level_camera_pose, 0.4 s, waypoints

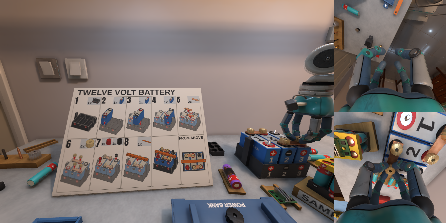R 395 158 302, 0 100 0, 47 0 88, 16, tips 0 -15 122, 15 0 122, 0 15 122, -15 0 122. L -375 -3 58, 0 100 0, 95 0 -31, 31, tips 0 23 123, 23 0 123, 0 -22 123, -23 0 123. Base. Head -20 14. Camera 281, 0 25 97, 100 0 0
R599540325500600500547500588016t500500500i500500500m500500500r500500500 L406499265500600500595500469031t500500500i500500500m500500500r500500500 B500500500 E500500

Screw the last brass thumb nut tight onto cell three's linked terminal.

R599540326500600500597500525001t500512493i483499491m500481489r518499490 L406499265500600500595500469032r501500500
